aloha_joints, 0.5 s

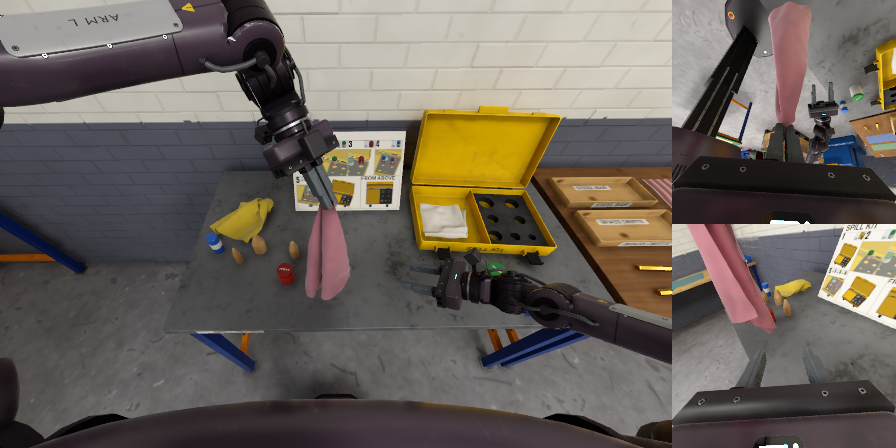R joints 35 79 -81 108 -3 24 55, 431 -190 205, 40 80 -44, 86 -49 -11, 50. L joints 116 25 -107 87 -70 59 28, 441 12 469, -43 -42 -80, 72 -69 -3, 3. Torso joints 942. Base. Head 0 52. Camera 131 -2 796, 62 0 -78, 0 -100 0
[2.032, 0.442, -1.867, 1.525, -1.218, 1.035, 0.480, 0.02, 0.607, 1.370, -1.406, 1.887, -0.046, 0.419, 0.955, 0.46, 0.942, 0.000, 0.000, 0.000, 0.000, 0.899]

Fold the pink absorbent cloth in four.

[2.174, 0.254, -2.066, 1.463, -1.192, 1.203, 0.236, 0.05, 0.784, 1.206, -1.425, 1.639, -0.370, 0.742, 0.722, 0.46, 0.943, 0.000, 0.000, 0.000, 0.000, 0.899]
